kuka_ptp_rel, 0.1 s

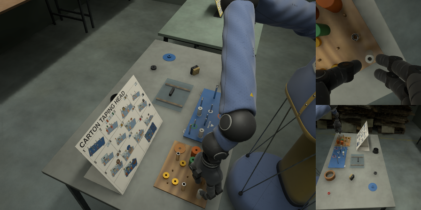R joints 113 -20 -113 82 -62 26 68, 622 397 109, 0 0 -100, -58 81 1, 23, tips 0 -24 176, 15 22 178, -15 22 178. Torso joints 647. Base. Camera 760 756 903, 5 -69 -73, -100 -8 0

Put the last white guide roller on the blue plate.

PTP_REL {A1 -0.20, A2 -0.02, A3 -0.10, A4 0.01, A5 0.06, A6 -0.19, A7 0.02}
GRIP(23.3)
